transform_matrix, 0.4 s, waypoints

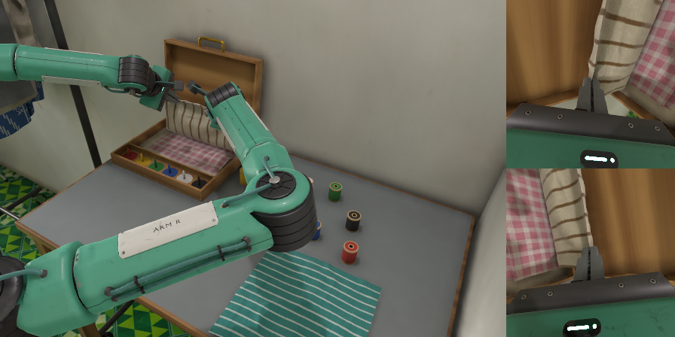R 756 -286 139, 73 32 -60, 66 -13 74, 2. L 792 -101 137, 74 -3 -67, -66 13 -74, 2. Base. Camera -108 -674 676, 75 27 -61, 34 -94 0
right matrix: -0.155 0.661 0.734 0.756 0.940 -0.130 0.316 -0.286 0.304 0.739 -0.601 0.139; gripper: 0.002
left matrix: -0.104 -0.661 0.743 0.792 -0.992 0.126 -0.027 -0.101 -0.076 -0.740 -0.669 0.137; gripper: 0.002
base: 0.000 0.000 0.000

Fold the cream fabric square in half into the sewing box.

right matrix: -0.135 0.708 0.694 0.751 0.937 -0.137 0.322 -0.286 0.323 0.693 -0.644 0.120; gripper: 0.000
left matrix: -0.111 -0.715 0.691 0.786 -0.991 0.135 -0.019 -0.101 -0.080 -0.686 -0.723 0.118; gripper: 0.001
